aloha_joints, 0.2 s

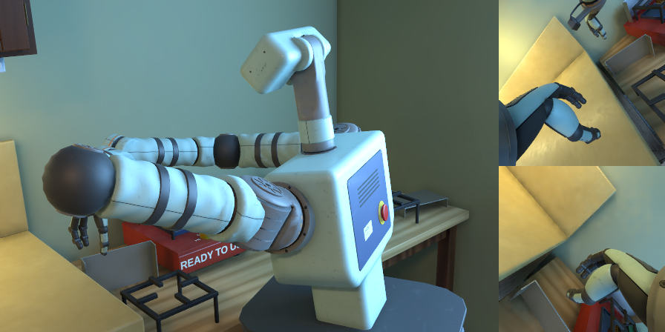R joints 90 22 -58 72 73 -115 117, 637 -7 233, 12 -4 -99, 94 -32 13, 31, tips 13 18 104, 20 62 105, 5 61 105. L joints 124 91 -109 136 90 -65 85, 440 222 263, 0 0 -100, -98 17 0, 50, tips 13 -8 104, 20 -71 105, 6 -71 106. Torso joints 227. Base. Camera -328 1012 724, 44 -85 -28, -89 -45 -4
[2.171, 1.584, -1.894, 2.367, 1.571, -1.133, 1.492, 0.62, 0.013, -0.008, 0.104, 0.020, -0.071, 0.105, 0.006, -0.071, 0.106, 1.573, 0.377, -1.019, 1.260, 1.272, -2.014, 2.047, 0.39, 0.013, 0.018, 0.104, 0.020, 0.062, 0.105, 0.005, 0.061, 0.105, 0.227, 0.000, 0.000, 0.000]

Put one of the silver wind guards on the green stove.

[2.170, 1.587, -1.895, 2.367, 1.571, -1.131, 1.489, 0.62, 0.013, -0.008, 0.105, 0.020, -0.071, 0.105, 0.006, -0.071, 0.105, 1.498, 0.404, -1.038, 1.322, 1.291, -2.120, 2.227, 0.39, 0.013, 0.018, 0.104, 0.020, 0.062, 0.105, 0.005, 0.061, 0.105, 0.227, 0.000, 0.000, 0.000]
